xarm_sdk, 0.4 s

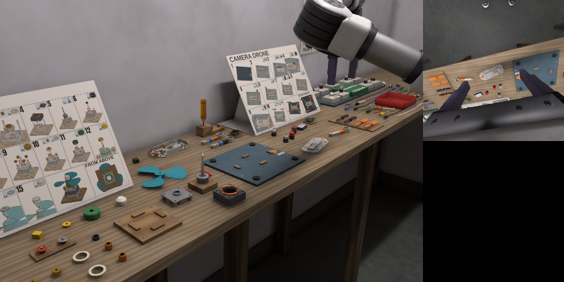R 664 -98 249, 0 0 -100, -17 99 0, 110. Base. Camera -68 883 504, 76 -54 -36, -58 -82 0
arm.set_servo_cartesian([663.7, -98.2, 248.8, 180.0, 0.0, -170.4])
arm.set_gripper_position(850)
base.move(0.0, 0.0, 0.0)

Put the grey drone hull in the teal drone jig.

arm.set_servo_cartesian([681.8, -80.6, 223.7, 179.8, 0.3, -136.4])
arm.set_gripper_position(763)
